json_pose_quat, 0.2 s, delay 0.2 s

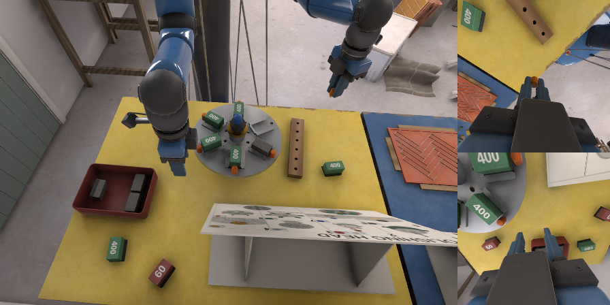R 367 -399 120, 0 -1 -100, 80 -60 1, 41. L 418 89 128, 0 0 -100, -99 17 0, 14. Base. Camera 686 -496 645, -44 33 -84, 59 81 1
{"right": {"position": [0.367, -0.399, 0.120], "rotation": [0.005, 0.894, 0.448, -0.003], "gripper": 0.041}, "left": {"position": [0.418, 0.089, 0.128], "rotation": [0.002, 0.644, -0.765, 0.001], "gripper": 0.014}, "base": [0.000, 0.000, 0.000]}

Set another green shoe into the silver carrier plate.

{"right": {"position": [0.417, -0.311, 0.130], "rotation": [0.003, 0.887, 0.462, 0.001]}, "left": {"rotation": [0.003, 0.644, -0.765, 0.001], "gripper": 0.000}, "base": [0.000, 0.000, 0.001]}
